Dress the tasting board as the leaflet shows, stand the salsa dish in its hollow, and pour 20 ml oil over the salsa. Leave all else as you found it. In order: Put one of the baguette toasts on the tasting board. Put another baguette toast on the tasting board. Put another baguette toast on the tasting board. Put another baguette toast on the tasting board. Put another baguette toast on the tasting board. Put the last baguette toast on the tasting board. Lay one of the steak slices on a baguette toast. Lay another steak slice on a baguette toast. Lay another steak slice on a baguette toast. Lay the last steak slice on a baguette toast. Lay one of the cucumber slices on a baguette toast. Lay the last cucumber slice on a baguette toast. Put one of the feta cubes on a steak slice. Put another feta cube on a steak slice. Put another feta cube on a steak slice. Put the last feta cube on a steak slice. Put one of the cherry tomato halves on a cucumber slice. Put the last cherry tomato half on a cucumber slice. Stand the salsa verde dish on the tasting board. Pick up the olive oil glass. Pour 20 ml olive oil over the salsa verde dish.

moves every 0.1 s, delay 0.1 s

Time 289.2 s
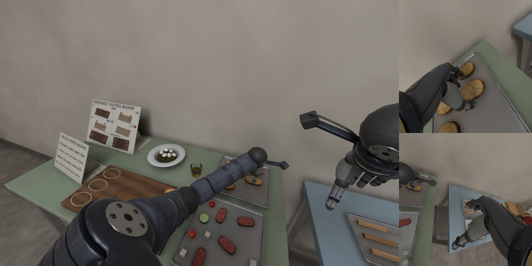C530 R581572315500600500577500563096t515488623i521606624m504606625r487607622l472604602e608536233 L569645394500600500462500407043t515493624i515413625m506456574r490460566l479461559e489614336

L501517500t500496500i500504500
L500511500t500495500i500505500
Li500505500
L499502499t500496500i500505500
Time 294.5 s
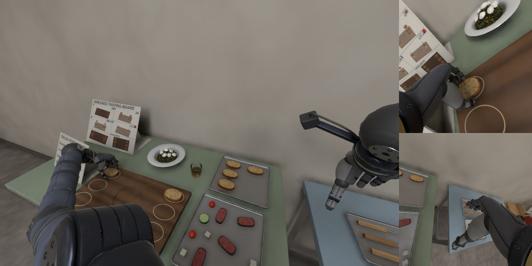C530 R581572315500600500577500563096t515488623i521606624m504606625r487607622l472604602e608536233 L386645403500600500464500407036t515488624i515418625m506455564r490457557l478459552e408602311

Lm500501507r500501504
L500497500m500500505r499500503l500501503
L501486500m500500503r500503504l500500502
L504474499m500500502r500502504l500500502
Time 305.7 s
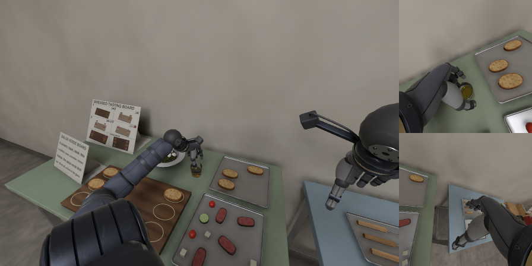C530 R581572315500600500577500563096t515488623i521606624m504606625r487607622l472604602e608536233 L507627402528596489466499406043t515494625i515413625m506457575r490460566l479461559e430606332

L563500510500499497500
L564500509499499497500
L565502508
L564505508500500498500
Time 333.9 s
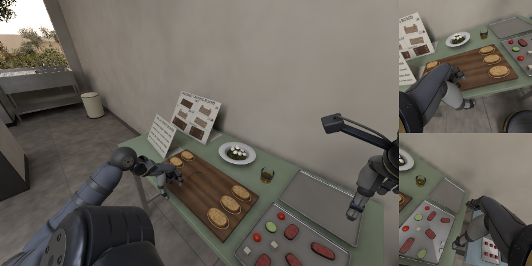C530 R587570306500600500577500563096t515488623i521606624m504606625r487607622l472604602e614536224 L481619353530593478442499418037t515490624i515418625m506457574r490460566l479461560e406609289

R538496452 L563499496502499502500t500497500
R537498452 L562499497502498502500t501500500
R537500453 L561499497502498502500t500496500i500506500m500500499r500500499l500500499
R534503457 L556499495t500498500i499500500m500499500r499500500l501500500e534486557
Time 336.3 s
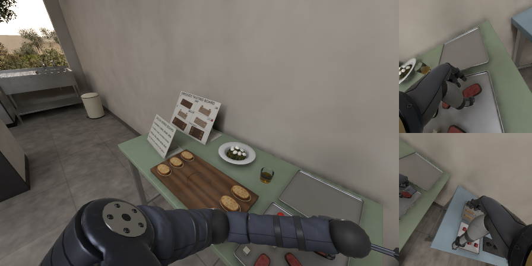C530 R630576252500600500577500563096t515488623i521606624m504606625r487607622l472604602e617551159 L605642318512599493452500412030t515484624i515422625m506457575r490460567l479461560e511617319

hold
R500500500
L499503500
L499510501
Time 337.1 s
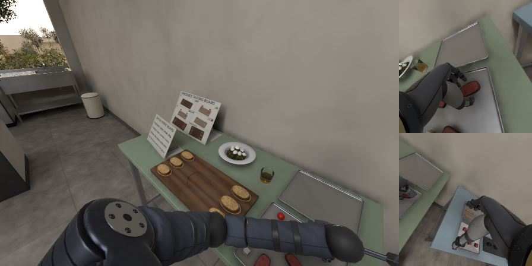C530 R630576252500600500577500563096t515488623i521606624m504606625r487607622l472604602e617551159 L604649318511599493453499412029t515484625i515423625m506457575r490460567l479461560e510619318

Lt500495500i500505500
Lt500495500i500505500
Lt500496500i500505500
Lt500496500i500505500
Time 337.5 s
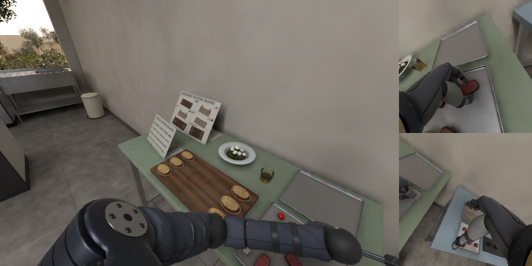C530 R630576252500600500577500563096t515488623i521606624m504606625r487607622l472604602e617551159 L605650318512599493453500412020t515478625i515429625m506457574r490460567l479461560e510619318

Lt500495500i500502500
L499495501t500497499i500504499r500500499
L498482502t500493498i501508498m500500497r500500497l500500498
L492471508500502500500i501509498l500500497e498492514
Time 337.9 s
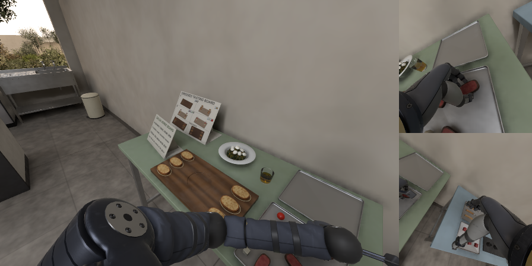C530 R630576252500600500577500563096t515488623i521606624m504606625r487607622l472604602e617551159 L604648318512599493453499412017t515476625i515431625m506457574r490460566l479461560e510619318

L477468523500504500500t500492498m500500497r500500497e482492526
L463474536500505500500m500500497r500500497l501500497e466495532
L455484544500506500500m500500497r500500497e454497533
L452493546500507500500m500500497r500500497l501499498e446496531
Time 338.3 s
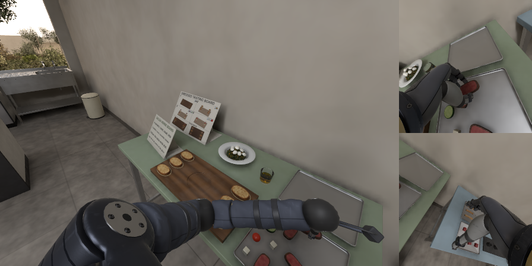C530 R630576252500600500577500563096t515488623i521606624m504606625r487607622l472604602e617551159 L590635332511599493446500416016t515475624i515432625m506456570r490460562l479461556e497616331

L453497546500508500500t501493499m500500497r500500497l500500498e442493527
L453500546500508500500e441489523
L453500546499507500500m500500497r500499498l500499498e441485520
L452500546499507500500
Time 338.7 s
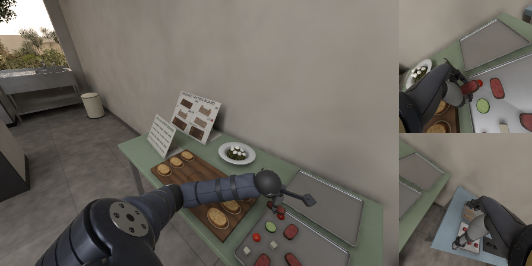C530 R630577252500600500577500563096t515488623i521606624m504606625r487607622l472604602e617551159 L572635350511599492438500422016t515475624i515432625m507456567r490460559l479461554e477613340

L452500546500506500500
L457499542500505500500m500499498r499499499l500499499
L466499533500504501500
L478500522
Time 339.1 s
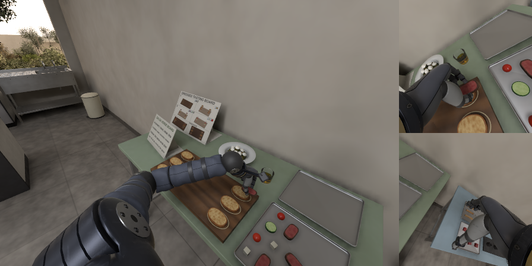C530 R630576252500600500577500563096t515488623i521606624m504606625r487607622l472604602e617551159 L552635369510599490431500427016t515475624i515432625m507456564r490459558l479459552e453604345

L490501510500501500500r500499499
hold
L500500500
hold
L500503500
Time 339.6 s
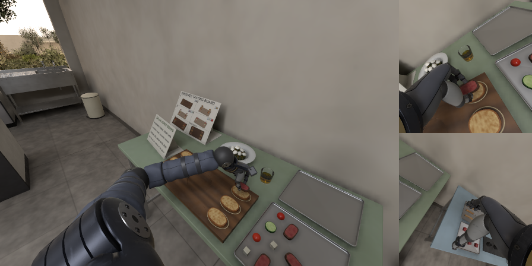C530 R630576252500600500577500563096t515488623i521606624m504606625r487607622l472604602e617551159 L548635373510599490430500429017t515475624i515432625m507455563r490458557l478459552e447601346

L499510500
L498516500
L499516500
L499511500t500495499i500504499
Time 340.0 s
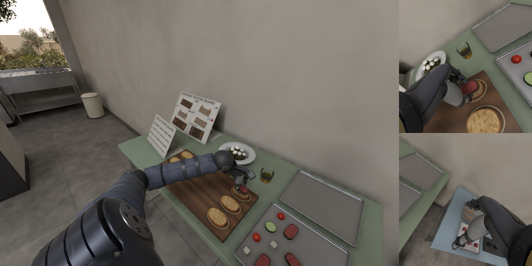C530 R630576252500600500577500563096t515488623i521606624m504606625r487607622l472604602e617551159 L547639373510599490430500428017t515475624i515432625m507455563r490458557l478459552e447602345

Lt500499500i500501500
L500500500t500501500i500499500
Lt500503500i500498500
Lt500504500i500497500
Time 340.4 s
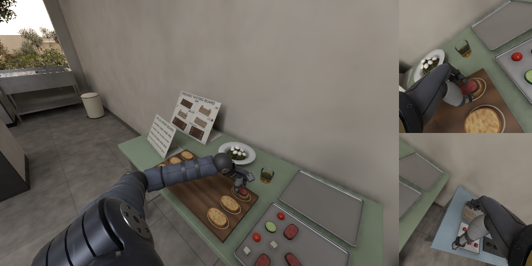C530 R630576252500600500577500563096t515488623i521606624m504606625r487607622l472604602e617551159 L547641373510599490430500428019t515477624i515430625m507455563r490458557l478459552e446603344

Lt500505500i500495500m500500502r500500501l500501501
Lm500501505r500500503l501502503
Li500497500m500502507r500501504l500502505
L501496499500501500500m500501507r500503504
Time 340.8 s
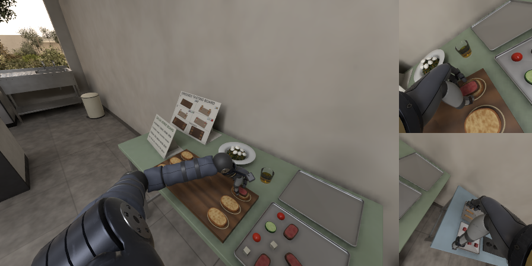C530 R630576252500600500577500563096t515488623i521606624m504606625r487607622l472604602e617551159 L547641373510599490430500428026t515482624i515425625m507457568r490459560l479461555e446603344

L505487496500502500500i500499500m500500505r500502504l500500503
L511481489501507500500m500499504l500500503
L520485478502518500500r500500502l501500502
L527491472503526500500t500503500i500497500r500500502l501500502
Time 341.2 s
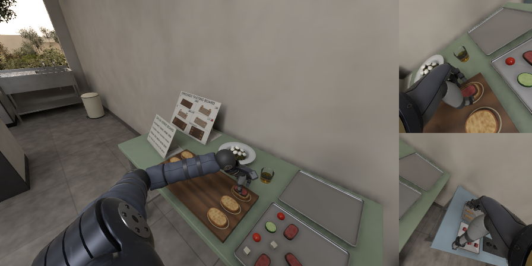C530 R630576252500600500577500563096t515488623i521606624m504606625r487607622l472604602e617551159 L551636370509599490424501435026t515482624i515424625m507457573r490461564l478461558e448602345

L528495472503529500500
L526498473503529500500r500499501
L524499474503529500500r500499501
L523500475502529500500
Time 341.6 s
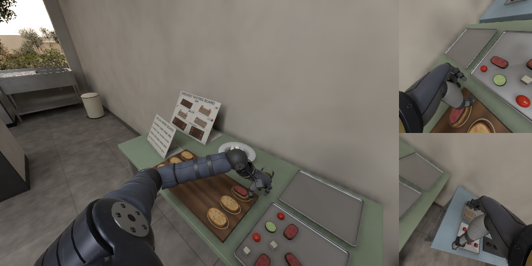C530 R630576252500600500577500563096t515488623i521606624m504606625r487607622l472604602e617551159 L564634356504600493402502479031t515485624i515422625m507456574r490460565l479461560e460603347

L523502476502529500500
L524503476503530500500
L524505475503530500500
L524507474503529500500
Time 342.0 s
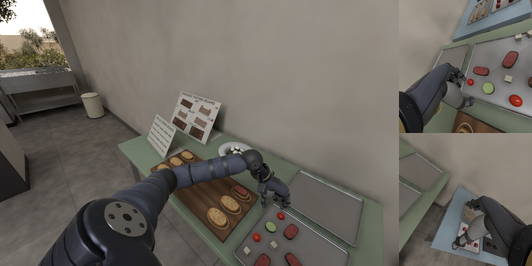C530 R630576252500600500577500563096t515488623i521606624m504606625r487607622l472604602e617551159 L573635347501600495402502519031t515485624i515422625m507456574r490460566l479461560e470603348

L525510473503528500500
L524511474503526500500
L520511479502521500500
L514509485501514499500
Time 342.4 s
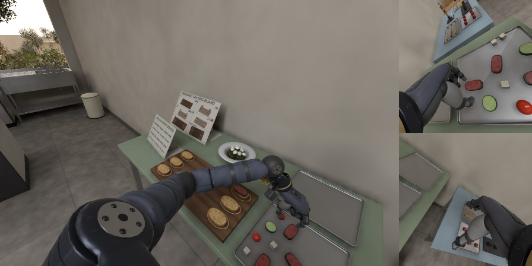C530 R630576252500600500577500563096t515488623i521606624m504606625r487607622l472604602e617551159 L584640336499600499418500557031t515485624i515422625m507456574r490460566l479461560e487604345

L506505493
hold
L499500500500500500500
hold
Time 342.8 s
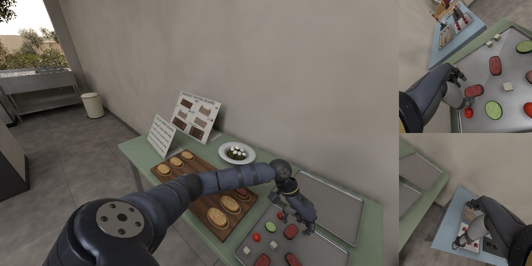C530 R630576252500600500577500563096t515488623i521606624m504606625r487607622l472604602e617551159 L586642333500600500423500564031t515485624i515422625m507456574r490460566l479461560e492604343

L500503500
L499510501
L498516501
L498518501
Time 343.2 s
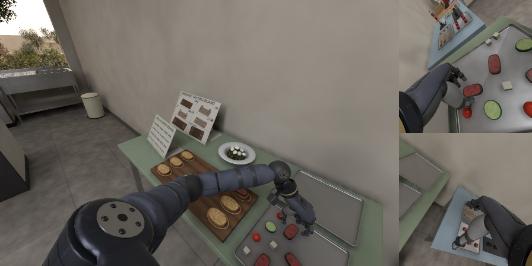C530 R630576252500600500577500563096t515488623i521606624m504606625r487607622l472604602e617551159 L586645333500600500423500564031t515485624i515422625m507456574r490460566l479461560e492605343

L499515501t500495500i500505500
L499509500
Lt500495500i500505500
Lt500496500i500505500
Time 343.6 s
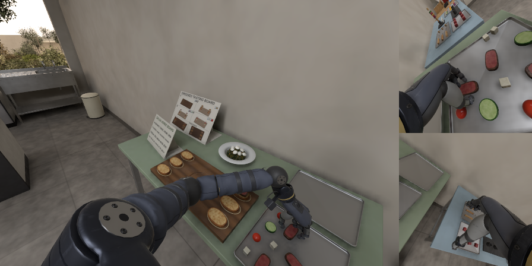C530 R630576252500600500577500563096t515488623i521606624m504606625r487607622l472604602e617551159 L585650333500600500423500564025t515481624i515426625m507456574r490460566l479461560e491607342

Lt500496500i500505500
Lt500496500i500505500
Lt500496500i500505500
L500495501t500498499i500503499
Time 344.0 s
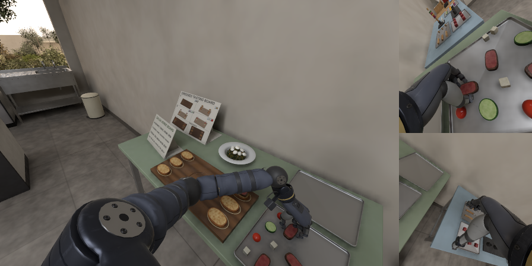C530 R630576252500600500577500563096t515488623i521606624m504606625r487607622l472604602e617551159 L585650333500600500423500564020t515478625i515429626m507456574r490460566l479461560e491607342

L499483501500499500500t500494499i501507499m500500498r500500498l500500498
L493472507500496500500t500493498i501508498m500500497r500500497
L479468522500490500500t500492499m500500497l501500497
L466472535500485500500t501492498i501508498m500500497r500500497
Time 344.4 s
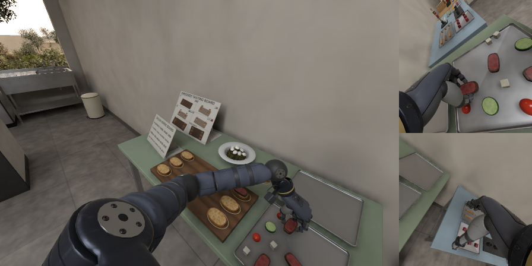C530 R630577252500600500577500563096t515488623i521606624m504606625r487607622l472604602e616551159 L583641336500600500420500560018t515477624i515431625m507456572r490460564l479461558e489605344

L458483542500483500500m500500497r500500497l501499497
L455493545500481500500m500500497
L455498546500479500500t500492499m500500497r500500497l500500498e449487508
L456499546500478500500m500500497l500500498
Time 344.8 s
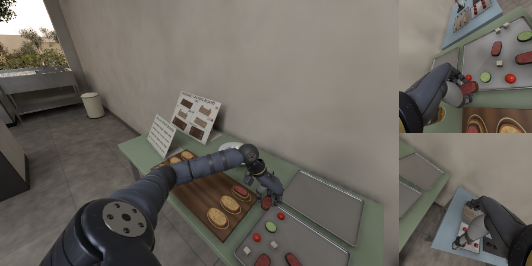C530 R630576252500600500577500563096t515488623i521606624m504606625r487607622l472604602e617551159 L565635354500600501406500535017t516476624i515432625m507456568r490460561l479460555e470601349

L456500546499477500500
L455500546500476501500m500500497r500499498l500499498
L455500546500476501500
L455500545500476500500
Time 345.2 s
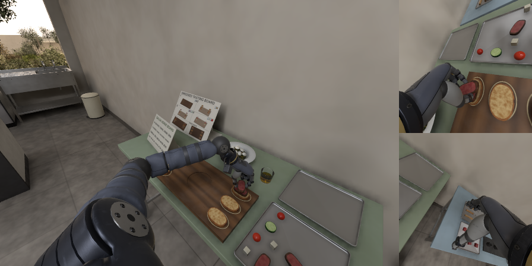C530 R630576252500600500577500563096t515488623i521606624m504606625r487607622l472604602e617551159 L542634378500600500400500495017t515476624i515432625m507456564r490459558l479459552e445592350

L455500545500475500500m500499499r499499499l500499499
L456500546501475500500
L456500546501476500500
L455500546500476501500
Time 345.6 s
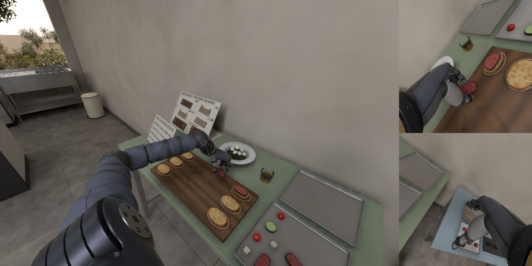C530 R630576252500600500577500563096t515488623i521606624m504606625r487607622l472604602e617551159 L525634395500600500407500463018t515476624i515432625m507455563r490459557l478458552e434584348

L455500546500477501500
L456500546500478500500
L456500546501478500500
L455500545501479501500
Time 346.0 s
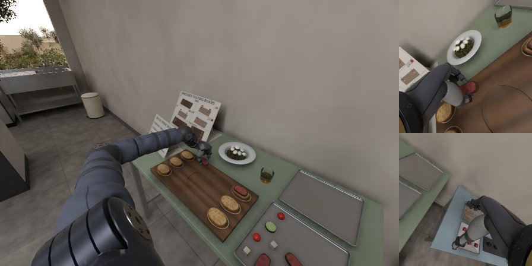C530 R630576252500600500577500563096t515488623i521606624m504606625r487607622l472604602e617551159 L505634416500600500426500433018t515476624i515432625m507455563r490458557l478458552e428577347

L455500545500481501500
L460499542500484500500
L469500533501489500500e509504504
L480501521501493501500
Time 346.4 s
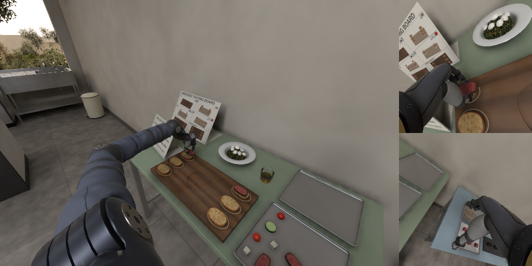C530 R630576252500600500577500563096t515488623i521606624m504606625r487607622l472604602e617551159 L486634434501600499446500416018t515476624i515432625m507455563r490458557l478458552e429578348

L491500509
hold
hold
hold
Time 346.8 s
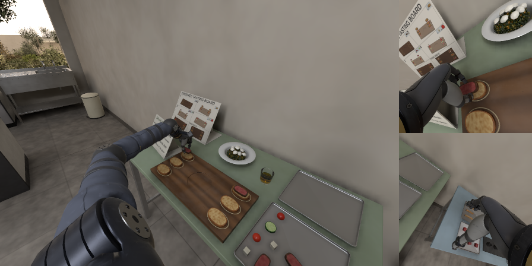C530 R630577252500600500577500563096t515488623i521606624m504606625r487607622l472604602e617551159 L482635438500600500450500413018t515476624i515432625m507455563r490458557l478458552e431579348

L501508501500501500500
L501515501500503500500
L501516500
L500513500500501500500t500494499i501505499r500499500
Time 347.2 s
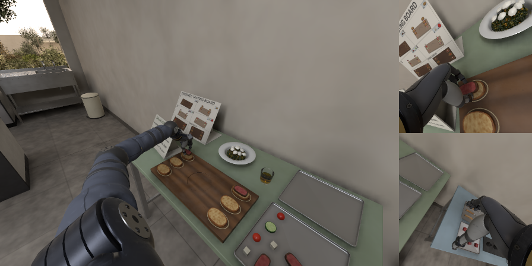C530 R630577252500600500577500563096t515488623i521606624m504606625r487607622l472604602e617551159 L483640439500600500448500415018t515476624i515432625m507455563r490458557l478458552e433582348

Lt500498500i500502500
L500501500t500501500i500499500r500501500
Lt500502500i500498500r500501500
Lt500503500i500497500
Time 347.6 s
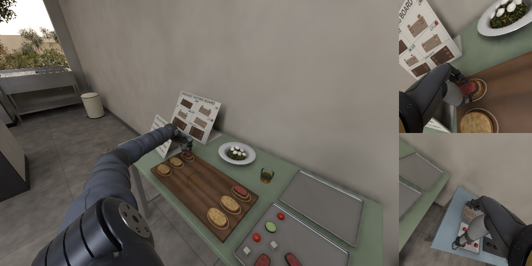C530 R630577252500600500577500563096t515488623i521606624m504606625r487607622l472604602e617551159 L483641439500600500447500415020t515478625i515430625m507455563r490459557l478458552e434583348

Lt500504500i500496500
Lt500505500i500495500m500501505r500501504l500501501
Li500496500m500502507l501502505
Lt500502500m500501507r500499505
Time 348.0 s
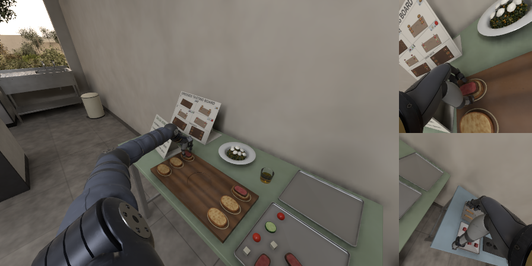C530 R630577252500600500577500563096t515488623i521606624m504606625r487607622l472604602e617551159 L483641439500600500447500415026t515482624i515425625m507456566r490460559l478459552e434583348

Lm499500506r500500505l500501503
L500499499i500499500r500500504l500500502
Lr500501503l500500502
Lm500500501r500500502
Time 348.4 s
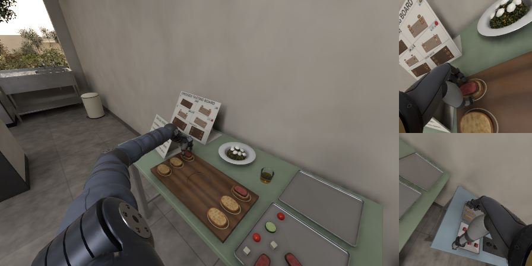C530 R630577252500600500577500563096t515488623i521606624m504606625r487607622l472604602e617551159 L483641438500600500447500415028t515483624i515423625m506457574r490460565l478461558e433582348

Ll500500502
hold
L500495500
L500487500l501500501
L500476500
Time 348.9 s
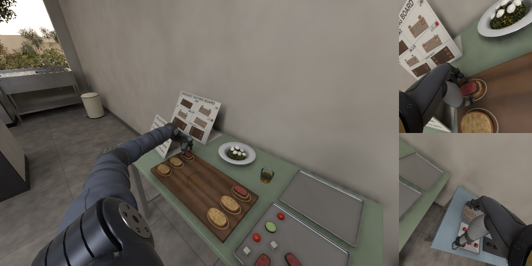C530 R630577252500600500577500563096t515488623i521606624m504606625r487607622l472604602e617551159 L483639438500600500447500415028t515483624i515423625m506457574r490460566l478461559e433581348

L500467500
L499466500
L500473499
L500483500
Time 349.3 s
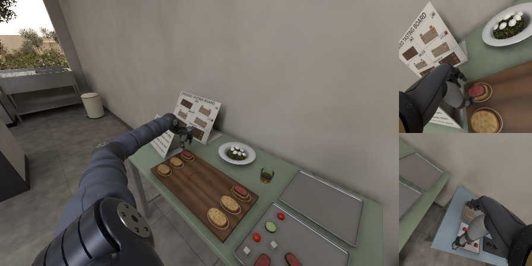C530 R630577252500600500577500563096t515488623i521606624m504606625r487607622l472604602e617551159 L483625438500600500447500415028t515483624i515423625m506457574r490460566l479461560e431576349

L500493500
hold
hold
L501500500
L506502497499501500500
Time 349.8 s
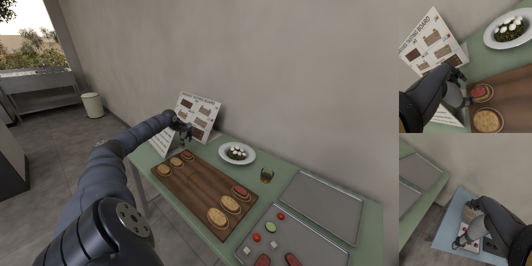C530 R630577252500600500577500563096t515488623i521606624m504606625r487607622l472604602e617551159 L483624438500600500447500415028t515483624i515423625m506457574r490460566l479461560e431575349

L519507488497502499500
L539513476494505498500
L559517463491507498500
L575516449490509498500e522519505
